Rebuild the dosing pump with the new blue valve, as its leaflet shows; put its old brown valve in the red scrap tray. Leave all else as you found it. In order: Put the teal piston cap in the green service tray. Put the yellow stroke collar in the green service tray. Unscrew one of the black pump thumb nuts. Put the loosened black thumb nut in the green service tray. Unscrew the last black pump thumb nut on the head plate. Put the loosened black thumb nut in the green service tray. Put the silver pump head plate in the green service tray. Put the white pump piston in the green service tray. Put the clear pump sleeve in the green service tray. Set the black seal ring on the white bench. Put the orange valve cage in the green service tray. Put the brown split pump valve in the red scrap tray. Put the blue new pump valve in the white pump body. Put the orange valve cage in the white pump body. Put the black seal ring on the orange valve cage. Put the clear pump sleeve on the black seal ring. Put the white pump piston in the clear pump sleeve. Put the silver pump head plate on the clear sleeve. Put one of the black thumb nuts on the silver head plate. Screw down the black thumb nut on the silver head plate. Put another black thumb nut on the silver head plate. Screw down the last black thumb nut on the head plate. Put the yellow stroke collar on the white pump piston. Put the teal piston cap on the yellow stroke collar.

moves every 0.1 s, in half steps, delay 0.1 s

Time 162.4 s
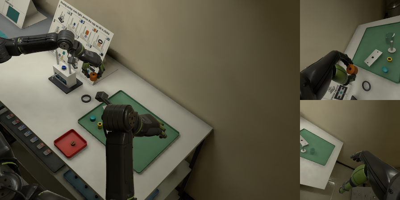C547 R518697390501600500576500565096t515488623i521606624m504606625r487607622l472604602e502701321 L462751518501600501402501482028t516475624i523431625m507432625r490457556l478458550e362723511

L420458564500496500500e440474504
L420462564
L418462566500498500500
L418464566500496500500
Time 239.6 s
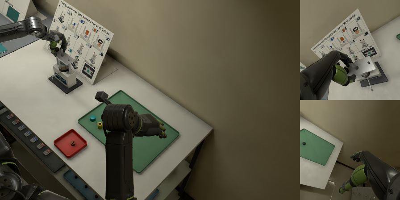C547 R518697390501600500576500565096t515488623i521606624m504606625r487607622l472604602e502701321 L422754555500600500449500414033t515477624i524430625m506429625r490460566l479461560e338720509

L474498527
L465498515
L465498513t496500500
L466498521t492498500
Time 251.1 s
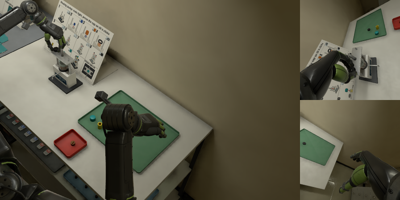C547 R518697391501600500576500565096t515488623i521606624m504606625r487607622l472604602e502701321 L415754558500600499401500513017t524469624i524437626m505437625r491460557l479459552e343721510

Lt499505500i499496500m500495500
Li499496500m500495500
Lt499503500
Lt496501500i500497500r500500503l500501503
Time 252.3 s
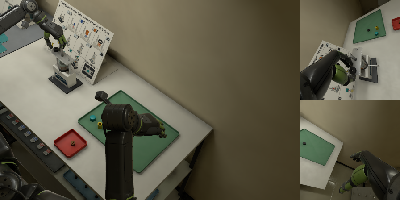C547 R518697391501600500576500565096t515488623i521606624m504606625r487607622l472604602e502701321 L415750558500600499401500514029t515475624i523431626m506431625r490460565l479461559e343719510

L503428494500496500500
L522434476500492500500
L551456451500486502500
L572480435502484502500
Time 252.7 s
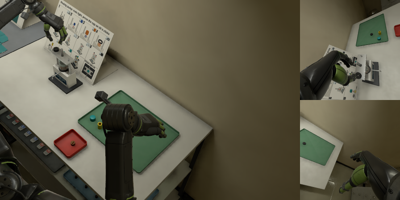C547 R518697391501600500576500565096t515488623i521606624m504606625r487607622l472604602e502701321 L421737553500600499400500507029t515475624i523431626m506431625r490460566l479461559e345715511

L579500428500484500500
L579512428500484500500
L579518428500482500500e522506502
L579522428500482498500e530502503
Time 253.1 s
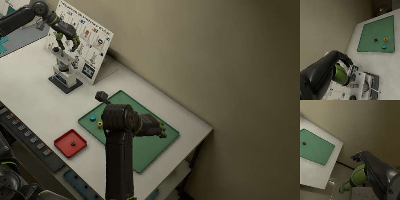C547 R518697391501600500576500565096t515488623i521606624m504606625r487607622l472604602e502701321 L441740535499600500400499493029t515475624i523431626m506431625r490460566l479461559e349717511

L575526430500484498500
L574534432500484500500
L574542434500484500500
L574544434500484498500
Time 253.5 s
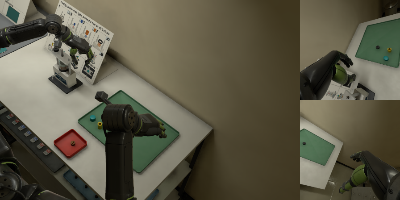C547 R518697391501600500576500565096t515488623i521606624m504606625r487607622l472604602e502701321 L456747522499600500402499482029t515475624i523431626m506431625r490460566l479461559e359720512

L570550437500484498500
L566554439500484500500
L564556439500484500500
L563562442500484500500
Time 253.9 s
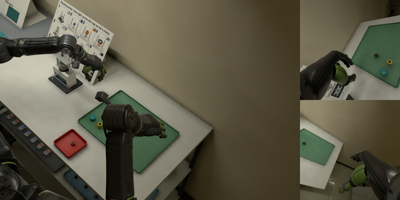C547 R518697390501600500576500565096t515488623i521606624m504606625r487607622l472604602e502701321 L471759509499600500404499471029t515475624i523431626m506431625r490460566l479461559e373725509

L561566446500484498500e566530477
L559570446500486498500e566530473
L557570448500486500500e565534467
L555574450500484500500e565538461
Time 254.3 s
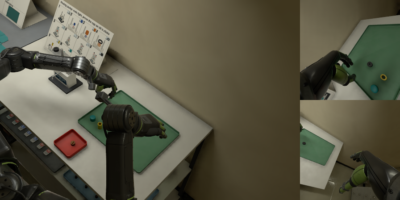C547 R518697390501600500576500565096t515488623i521606624m504606625r487607622l472604602e502701321 L485775497499600499408499460029t515475624i523431626m506431625r490460566l479461559e387732503

L552574453502484498500e560534460
L537566464502488498500e545530465
L518550482500492500500e524526476
L503530494500494500500
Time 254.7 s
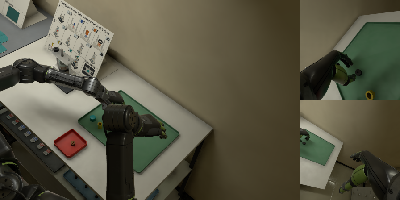C547 R518697390501600500576500565096t515488623i521606624m504606625r487607622l472604602e502701321 L494789489499600500412499452029t515475624i523431626m506431625r490460566l479461559e396739496

L498512498
hold
hold
hold
hold
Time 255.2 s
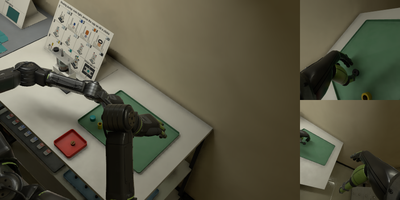C547 R518697390501600500576500565096t515488623i521606624m504606625r487607622l472604602e502701321 L494791488500600500413499450029t515475624i523431626m506431625r490460566l479461559e397740496

hold
L496496502
hold
hold
L496500500
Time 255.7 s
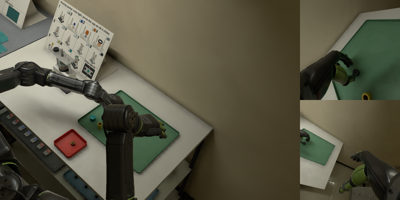C547 R518697390501600500576500565096t515488623i521606624m504606625r487607622l472604602e502701321 L494791489500600500413500451029t515475624i523431626m506431625r490460566l479461559e397740496

L492512499
L488526497
L492530497
L496524498
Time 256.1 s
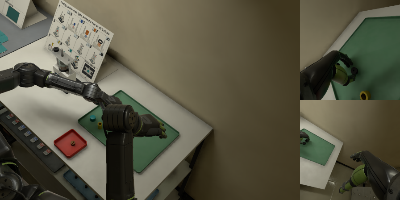C547 R518697390501600500576500565096t515488623i521606624m504606625r487607622l472604602e502701321 L493796488499600500413499451029t515475624i523431626m506431625r490460566l479461559e395742495

L498512500
hold
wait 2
L496500500t500496500i501506500m500505500
hold
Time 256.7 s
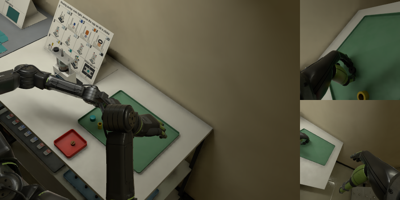C547 R518697390501600500576500565096t515488623i521606624m504606625r487607622l472604602e502701321 L493798488500600500413500451029t515475624i523431626m506431625r490460566l479461559e395743495

Li500506500m500505500
Lt500499500i500504500m500505500
Lt500501500i500501499m500505500
Lt500497499i499503499m500501499
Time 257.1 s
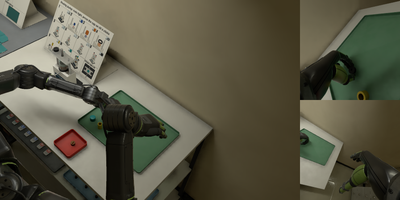C547 R518697390501600500576500565096t515488623i521606624m504606625r487607622l472604602e502701321 L492798488500600500413500451022t515473624i524437626m506437626r490460566l479461559e395743495

Lt501490498i499505499m500501499r500500498l500499499
Lt501488498i499506499m500502499r500500497l500500497
Lm500503499
Lt501490498i499507498m500505498r500500497l501500497
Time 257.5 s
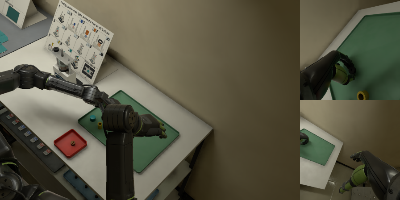C547 R518697390501600500576500565096t515488623i521606624m504606625r487607622l472604602e502701321 L492798488500600500413500451020t515472624i524437626m507437625r490460564l479461557e395743495

L498496500t501490497r500500497
L498478500t501489497l501499498
L494456503i499507498m499505498r500500497l500500498
L481432514500498498500i499508498l500500498
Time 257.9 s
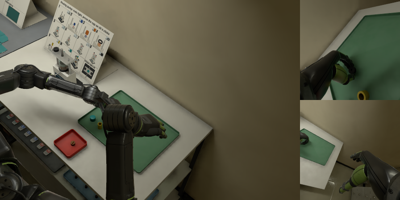C547 R518697390500600500576500565096t515488623i521606624m504606625r487607622l472604602e502701321 L492794489500600500413500450019t515472624i524438626m507437625r490460560l479460554e395742496

L467416529500496498500t501488497r500499497l500500498e473460531
L450414543500494500500m500506498l500499498e459458536
L439420552t502486496i498508497r500499498e447460537
L433428557500496500500r500499498l500499499e441466534
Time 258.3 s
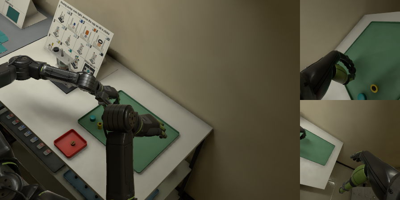C547 R518697390501600500576500565096t515488623i521606624m504606625r487607622l472604602e502701321 L483776497500600500415500448019t515472624i524438626m506438625r490459557l479460552e386733504

L433428559500494500500l500499499e441464530
L433430557r499499499
L431432559498496502500
L430436561498494502500
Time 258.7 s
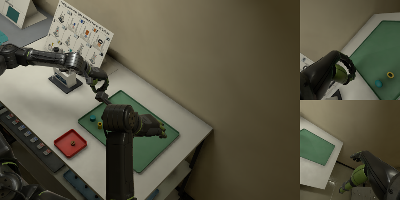C547 R518697390500600500576500565096t515488623i521606624m504606625r487607622l472604602e502701321 L468761510500600500417500444019t515471624i524438625m506437625r490458556l478459551e372726509

L428438563500494500500
L426440564500496500500
L426442564500496500500
L426446564500496500500e444470504
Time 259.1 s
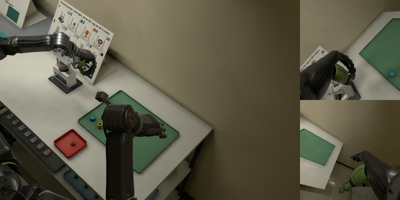C547 R518697390501600500576500565096t515488623i521606624m504606625r487607622l472604602e502701321 L455750523500600500419500442019t515471624i524438625m506437625r490458556l478459551e358721512

L426450566500494500500
L424454566500494500500
L428462561500496502500
L448488543500496502500
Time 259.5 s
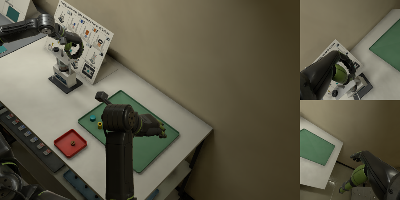C547 R518697390501600500576500565096t515488623i521606624m504606625r487607622l472604602e502701321 L439740537500600500421500438019t515471624i524438625m506437625r490458556l478459551e346716511

L472514525500496500500
L489518509
hold
hold
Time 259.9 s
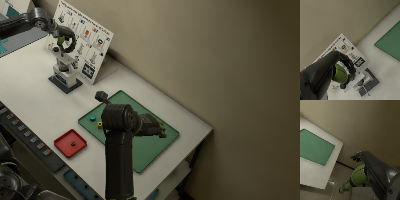C547 R518697391501600500576500565096t515488623i521606624m504606625r487607622l472604602e502701321 L433741543500600500422500437019t515471624i524438625m506437625r490458556l478459551e343717511

hold
hold
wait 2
L500498496
hold
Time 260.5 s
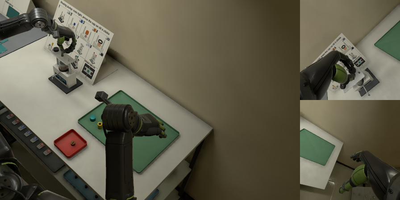C547 R518697391501600500576500565096t515488623i521606624m504606625r487607622l472604602e502701321 L433741542500600500422500437019t515471624i524438625m506437625r490458556l478459551e343717511

L500498498
hold
hold
L500512500
L500528500
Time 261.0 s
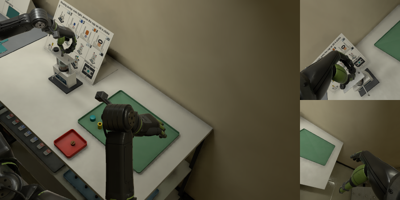C547 R518697391501600500576500565096t515488623i521606624m504606625r487607622l472604602e502701321 L434744542500600500422500437019t515471624i524438625m506437625r490458556l478459551e343717511

L498532500
L498526500
L498516498
hold
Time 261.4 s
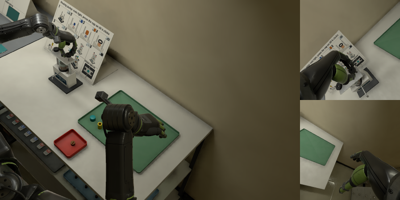C547 R518697391501600500576500565096t515488623i521606624m504606625r487607622l472604602e502701321 L434749543500600500422500437019t515471624i524438625m506437625r490458556l478459551e342719510

hold
hold
Lt503486496i498509497r500499500
hold
hold
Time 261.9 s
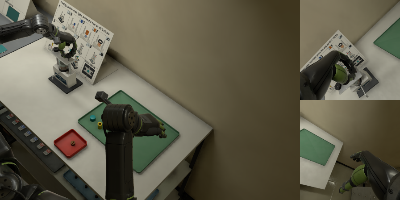C547 R518697391501600500576500565096t515488623i521606624m504606625r487607622l472604602e502701321 L434749543500600500422500437019t516472624i524438625m506438625r490458556l478459551e342719510

L498504500
L498512500
L498514498
L500512498
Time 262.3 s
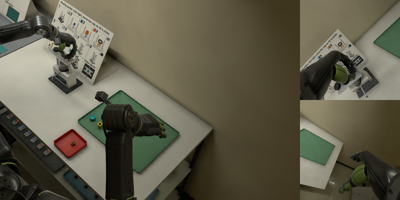C547 R518697391501600500576500565096t515488623i521606624m504606625r487607622l472604602e502701321 L434751543500600500422500437019t516472624i524438625m506438625r490458556l478459551e341720510

hold
hold
L498498498
hold
hold
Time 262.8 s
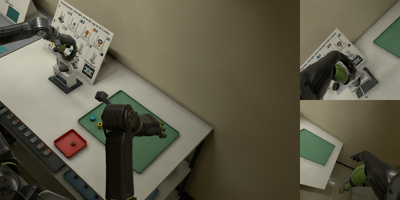C547 R518697391501600500576500565096t515488623i521606624m504606625r487607622l472604602e502701321 L434752543500600500422500437019t516472624i524438625m506438625r490458556l478459551e341721510

L498500498
L498504498
L498506500
L498504500
Lt501486496
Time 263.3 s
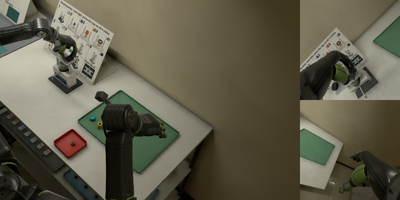C547 R518697390501600500576500565096t515488623i521606624m504606625r487607622l472604602e502701321 L434753543500600500422500437019t516472624i524438625m506438625r490458556l478459551e341721510

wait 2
Lt500493498i499504499m500502499
Lt501500500i500499500m500500501
Lt500502500i500498500m500498500
Lt500504500i500496500m500496500
Lt500506500i500492500m500492500r500501502l500501501
L500500498m500493500r500501504l501503503
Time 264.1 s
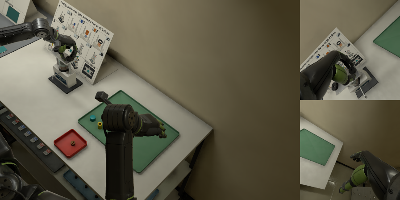C547 R518697391501600500576500565096t515488623i521606624m504606625r487607622l472604602e502701321 L434754543500600500422500437026t516475624i524435625m506435625r490458556l478459551e341721510

Lt500501500l501502505
Li500499500r500501506
L506498501
L519498506t499499500r500501505l500500502
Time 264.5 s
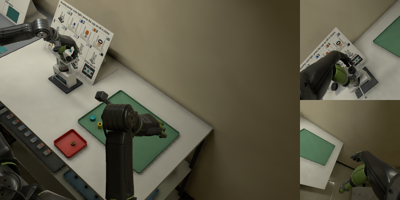C547 R518697391501600500576500565096t515488623i521606624m504606625r487607622l472604602e502701321 L434754543500600500422500437034t516478624i524429626m506429625r490459563l479461556e342721510

L517498510r500500502
L500498516r500500502l500500502
L488498523t501493500e492492499
L481500532t499491499l501500502
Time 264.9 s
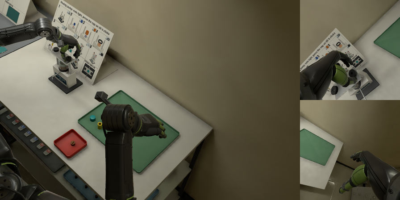C547 R518697390501600500576500565096t515488623i521606624m504606625r487607622l472604602e502701321 L435754545500600499422499437040t516484625i524429626m506429625r490460566l478461558e343721510

L468498519t499489499
L447498489t499491499
L457496468t500499500
L494496464t500503500
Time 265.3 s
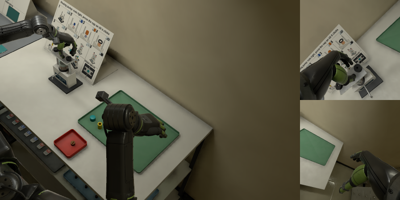C547 R518697391500600499576500565096t515488623i521606624m504606625r487607622l472604602e502701321 L428754547500600500422500437030t515474624i524429625m506429625r490460566l479461559e335720509

L525498465
L536498462
L534500454i501505499
L526498453
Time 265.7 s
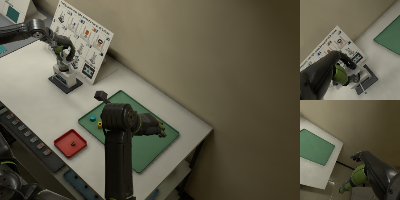C547 R518697391501600499576500565096t515488623i521606624m504606625r487607622l472604602e502701321 L432754540500600500423500436035t515477624i524426626m506427626r490460566l479461559e339720509

L527498473m501504499
L538498516m501506499
L528498543i500499500
L500500540m499500500
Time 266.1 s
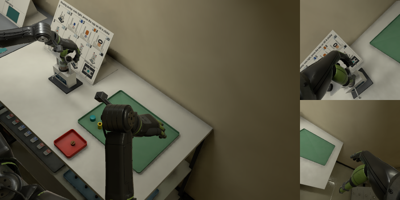C547 R518697390501600500576500565096t515488623i521606624m504606625r487607622l472604602e502701321 L439754539500600500422500437032t515477624i524430625m507430625r490460566l479461559e346722511

L477498530m499499500
L470496525
L473498529t493498500
L475498537t491494499
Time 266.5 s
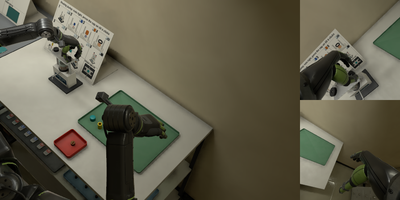C547 R518697390501600500576500565096t515488623i521606624m504606625r487607622l472604602e502701321 L436754544500600499422499437039t522483625i524429625m506429625r490460566l479461559e344721510

L466498525t491491499
L447500493t496492499
L457498468t501499500
L494494462e486490497
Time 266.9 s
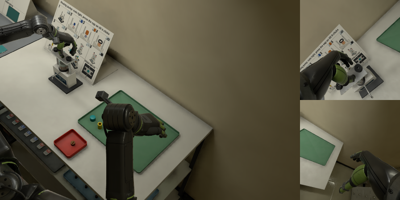C547 R518697391500600499576500565096t515488623i521606624m504606625r487607622l472604602e502701321 L427755547500600500423500437031t512475624i524429625m506429625r490460566l479461559e335720509

L525496463t503502500
L534498462
L534500454i501505500
L526498453i501507500
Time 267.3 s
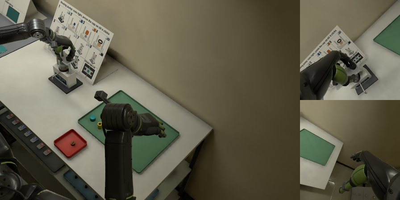C547 R518697391501600500576500565096t515488623i521606624m504606625r487607622l472604602e502701321 L432754540500600500423500436036t515477624i524426625m505427625r490460566l479461559e339720509

L529496473i500503500m501504499
L538496518i500501500m501506499
L528498543i500499500
L500500540i500499500m500501500
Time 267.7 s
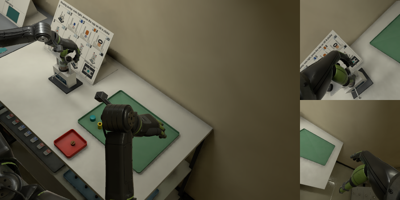C547 R518697390501600500576500565096t515488623i521606624m504606625r487607622l472604602e502701321 L439754539500600500422500437032t515477624i524430625m506429625r490460566l479461559e346721511

L477498528m500499500
L470498525t497499500m500499500
L473498529t492498500
L475498537t490495500
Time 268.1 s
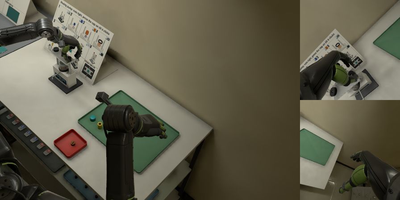C547 R518697390501600500576500565096t515488623i521606624m504606625r487607622l472604602e502701321 L436754544500600499422499437039t522483625i524430625m506429625r490460566l479461559e344721510

L466500525t490491499
L449500493t496492499
L457498468t501499500
L492494463t503501500
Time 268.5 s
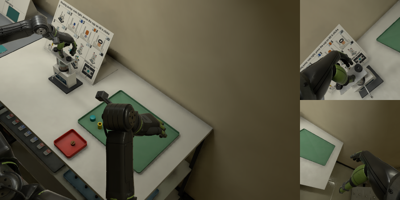C547 R518697391500600499576500565096t515488623i521606624m504606625r487607622l472604602e502701321 L428755547500600500423500437031t511475624i524430625m506429625r490460566l479461559e335720509

L525496463t503502500
L536498462
L531498473
L518496502i500506499
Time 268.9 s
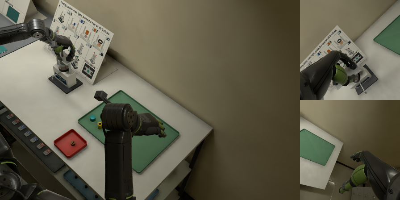C547 R518697391501600499576500565096t515488623i521606624m504606625r487607622l472604602e502701321 L432754541500600500423500437035t515477624i524426626m506428625r490460566l479461559e339721509

L508496515m500502500
Li500501500
Li500499500
hold
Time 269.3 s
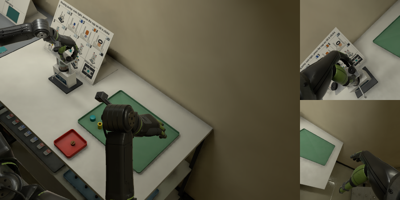C547 R518697390501600500576500565096t515488623i521606624m504606625r487607622l472604602e502701321 L434754542500600500422500437032t515477624i524430625m506429625r490460566l479461559e341721510

L500498500
L506498501
L519498504e520498504
L517498510e520496504
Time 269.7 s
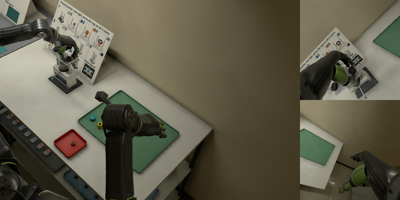C547 R518697391501600500576500565096t515488623i521606624m504606625r487607622l472604602e502701321 L435754543500600500422500437034t514478624i524429625m506430625r490460566l479461559e343721510

L502498516t501497500
L488498523t502493500
L483498532t501491499
L470498519t500490499
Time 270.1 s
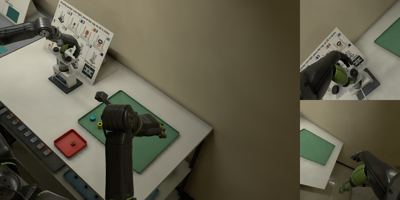C547 R518697390501600500576500565096t515488623i521606624m504606625r487607622l472604602e502701321 L435754547500600499422499437038t515483625i524429625m506430625r490460566l479461559e343721510

L447498489t500491499
L455498468t499499500
L492496465t500502500
L525496465t500503500
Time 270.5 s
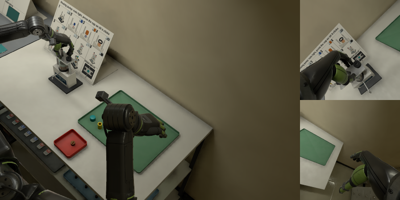C547 R518697391501600500576500565096t515488623i521606624m504606625r487607622l472604602e502701321 L427754545500600500422500437030t515474624i524429625m506430625r490460566l479461559e335720509

L536498462
L536498454i501505500
L527496451i501507499
L529498471i500502500
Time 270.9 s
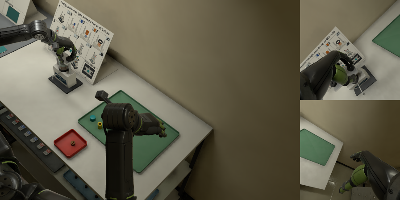C547 R518697391500600499576500565096t515488623i521606624m504606625r487607622l472604602e502701321 L433754538500600500423500437035t515477624i524429626m506425626r490460566l479461559e340721510

L538498516m501506498
L527498546m500502499
L498500542m500499500e506494501
L477498530m500499500
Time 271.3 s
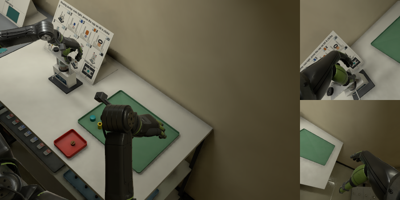C547 R518697390501600500576500565096t515488623i521606624m504606625r487607622l472604602e502701321 L439754541500600499422499437032t516477624i524430625m506430625r490460566l479461559e346721511

L472496525t497500500
L473498529t492499500
L475500537t489495500
L464500526t489491499
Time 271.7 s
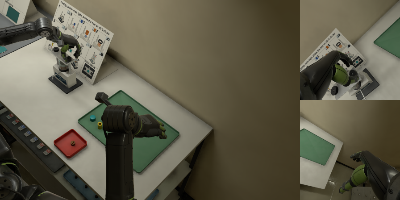C547 R518697390501600500576500565096t515488623i521606624m504606625r487607622l472604602e502701321 L434754547500600500422500437038t516483625i524430625m507429625r490460566l479461559e343721510

L447500491t495491499
L457498468t501498500
L494494462t504501500
L525496465
